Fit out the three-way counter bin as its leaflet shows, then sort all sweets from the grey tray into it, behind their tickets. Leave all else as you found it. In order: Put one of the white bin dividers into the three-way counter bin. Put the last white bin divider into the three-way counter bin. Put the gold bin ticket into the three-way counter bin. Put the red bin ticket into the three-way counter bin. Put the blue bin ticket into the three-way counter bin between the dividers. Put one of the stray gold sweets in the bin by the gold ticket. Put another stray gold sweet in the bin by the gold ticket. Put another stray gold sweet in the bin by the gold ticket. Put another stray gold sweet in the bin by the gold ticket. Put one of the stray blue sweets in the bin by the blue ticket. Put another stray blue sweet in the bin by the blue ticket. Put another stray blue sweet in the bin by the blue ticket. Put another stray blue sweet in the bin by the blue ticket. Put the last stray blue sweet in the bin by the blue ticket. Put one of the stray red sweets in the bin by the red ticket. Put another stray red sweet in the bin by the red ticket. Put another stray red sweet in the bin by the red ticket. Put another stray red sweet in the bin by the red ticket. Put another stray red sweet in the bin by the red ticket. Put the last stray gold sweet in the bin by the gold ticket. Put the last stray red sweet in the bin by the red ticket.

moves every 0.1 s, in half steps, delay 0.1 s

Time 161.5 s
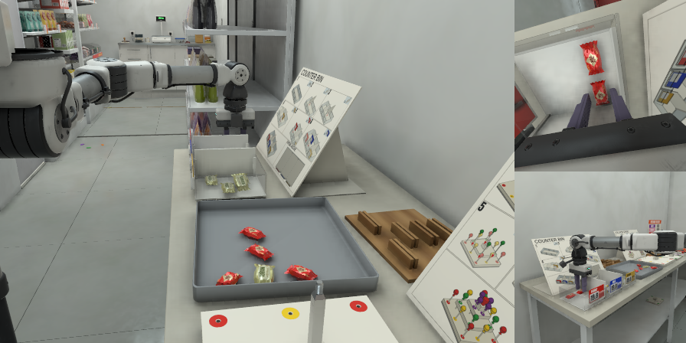C520 R483588546500600500599500517035e409529493

R504402471500494500500
R505410450500492500500
R508434424500488500500
R512462405500482500500
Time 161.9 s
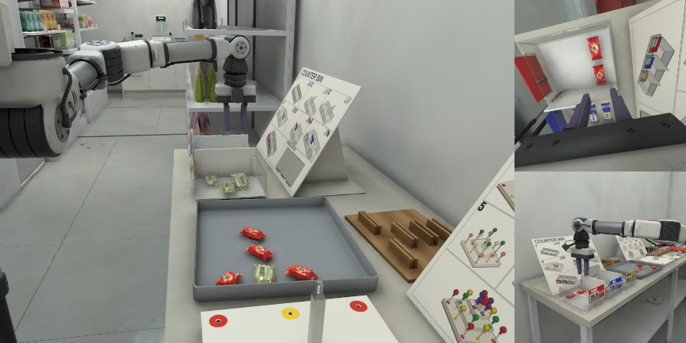C520 R484569538500600500598500521035e405519492

R513492392497480501500
R514508390497480501500
R515518388498482499500
R514520390500480500500
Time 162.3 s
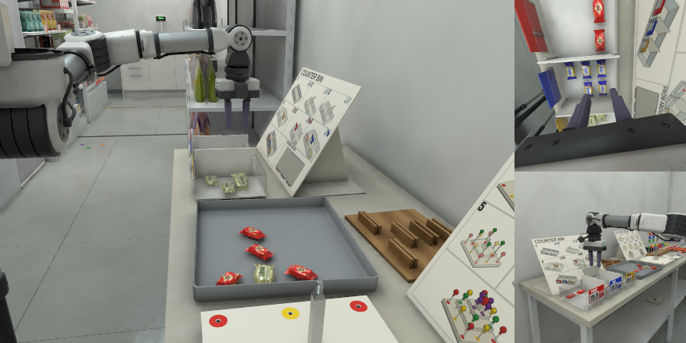C520 R486567516500600500594500534035e399517491

R515522388500480500500
R515522388498480499500
R512520389498482499500
R514520390498482499500
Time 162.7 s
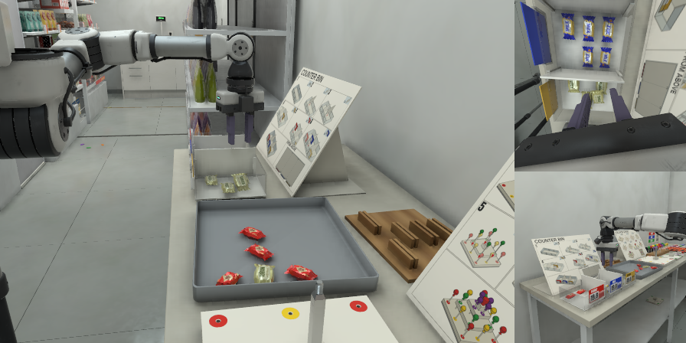C520 R489572493500600500588500547035e399515490

R514520390498480499500
R514520390498480499500
R514520390500480500500
R514520390500482500500
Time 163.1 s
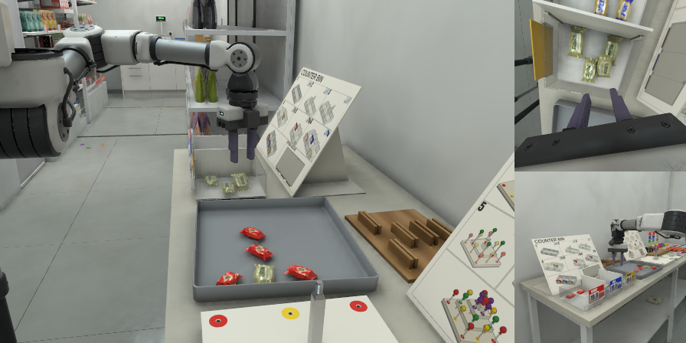C520 R492576471501600500581499559035e404513490

R514520390500482500500
R513518392498480499500
R513518392498480499500
R513518392498480499500
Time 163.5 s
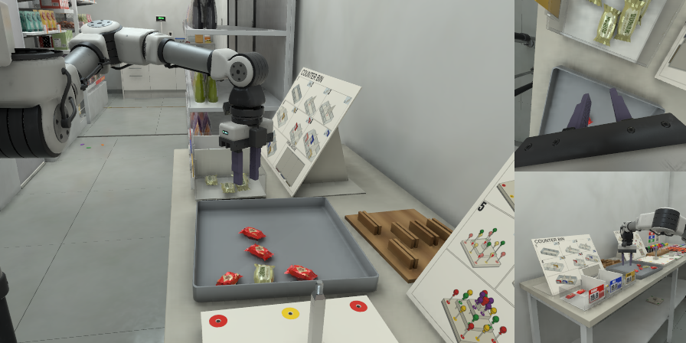C520 R494580448501600500571499570035e417511489

R513518394500482500500
R512520405499484502500
R509524432500488500500
R505528459498492499500
